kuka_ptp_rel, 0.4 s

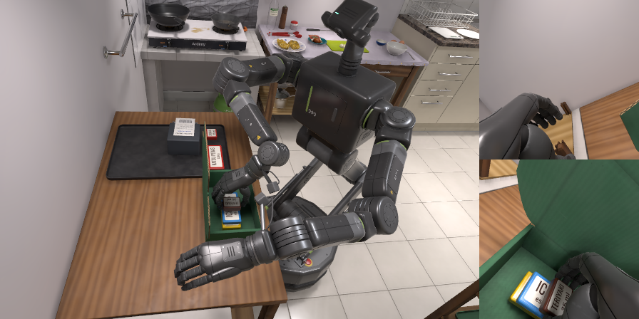R joints 106 -1 -108 85 68 -90 119, 523 44 65, 1 0 -100, 85 -52 0, 55, tips 15 10 124, 22 80 126, 5 79 125, -12 78 121, -28 90 109. L joints 76 28 -40 56 70 -49 -11, 758 205 176, 35 -32 -88, -84 32 -45, 55, tips 15 -12 124, 21 -82 125, 4 -82 125, -12 -83 122, -27 -84 109. Torso joints 236. Base. Camera 934 473 801, -52 -53 -68, -77 63 10

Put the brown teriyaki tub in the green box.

R: PTP_REL {A1 6.41, A2 4.03, A3 2.16, A4 10.97, A5 2.82, A6 -5.32, A7 5.13}
R: GRIP(65.4)
R: SET_thumb({thumb_x 0.1, thumb_y -3.6, thumb_z 0.0})
R: SET_index({index_x -0.1, index_y 6.3, index_z 0.0})
R: SET_middle({middle_x 0.2, middle_y 6.6, middle_z 0.1})
R: SET_ring({ring_x -0.2, ring_y 8.6, ring_z 0.0})
R: SET_little({little_x -0.2, little_y 3.4, little_z -1.0})
L: PTP_REL {A1 -0.50, A2 0.26, A3 -0.94, A4 3.45, A5 -2.19, A6 0.03, A7 4.09}
SET_torso({t1 -1.6})
